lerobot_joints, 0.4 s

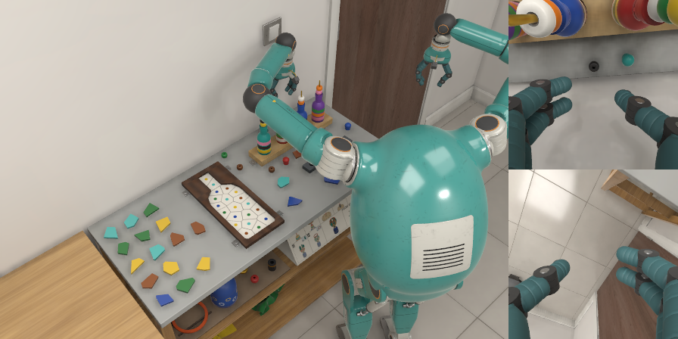R joints 110 77 -64 105 106 -101 -6, 477 -242 252, 0 0 -100, 48 88 1, 45, tips 0 -32 145, 12 30 146, -12 31 146. L joints 109 66 -75 76 -86 90 147, 617 285 185, 9 4 -99, -38 93 0, 42, tips 0 30 145, 12 -29 147, -12 -29 147. Torso joints 416. Base. Camera -985 605 1434, 69 -8 -71, -16 -99 -4
{"right_j1.pos": 110.4, "right_j2.pos": 77.1, "right_j3.pos": -64.0, "right_j4.pos": 104.7, "right_j5.pos": 106.2, "right_j6.pos": -101.2, "right_j7.pos": -5.7, "right_grip.pos": 36, "right_thumb_x.pos": 0.0, "right_thumb_y.pos": -32.0, "right_thumb_z.pos": 145.2, "right_index_x.pos": 11.5, "right_index_y.pos": 30.4, "right_index_z.pos": 146.0, "right_middle_x.pos": -11.5, "right_middle_y.pos": 30.7, "right_middle_z.pos": 146.4, "left_j1.pos": 109.2, "left_j2.pos": 65.6, "left_j3.pos": -75.1, "left_j4.pos": 75.7, "left_j5.pos": -86.2, "left_j6.pos": 90.3, "left_j7.pos": 147.0, "left_grip.pos": 33, "left_thumb_x.pos": 0.0, "left_thumb_y.pos": 30.1, "left_thumb_z.pos": 145.4, "left_index_x.pos": 11.5, "left_index_y.pos": -28.8, "left_index_z.pos": 146.5, "left_middle_x.pos": -11.5, "left_middle_y.pos": -28.8, "left_middle_z.pos": 146.6, "t1.pos": 416.3, "forward.pos": 0.0, "left.pos": 0.0, "turn_left.pos": 0.0}

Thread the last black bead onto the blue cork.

{"right_j1.pos": 110.4, "right_j2.pos": 77.2, "right_j3.pos": -64.0, "right_j4.pos": 104.7, "right_j5.pos": 106.2, "right_j6.pos": -101.2, "right_j7.pos": -5.7, "right_grip.pos": 36, "right_thumb_x.pos": 0.0, "right_thumb_y.pos": -32.2, "right_thumb_z.pos": 145.2, "right_index_x.pos": 11.5, "right_index_y.pos": 30.5, "right_index_z.pos": 145.9, "right_middle_x.pos": -11.5, "right_middle_y.pos": 30.3, "right_middle_z.pos": 146.3, "left_j1.pos": 101.8, "left_j2.pos": 61.8, "left_j3.pos": -77.3, "left_j4.pos": 70.7, "left_j5.pos": -89.5, "left_j6.pos": 81.2, "left_j7.pos": 144.1, "left_grip.pos": 33, "left_thumb_x.pos": 0.0, "left_thumb_y.pos": 30.3, "left_thumb_z.pos": 145.4, "left_index_x.pos": 11.5, "left_index_y.pos": -28.9, "left_index_z.pos": 146.4, "left_middle_x.pos": -11.5, "left_middle_y.pos": -29.2, "left_middle_z.pos": 146.4, "t1.pos": 416.3, "forward.pos": -0.1, "left.pos": 0.0, "turn_left.pos": 0.0}
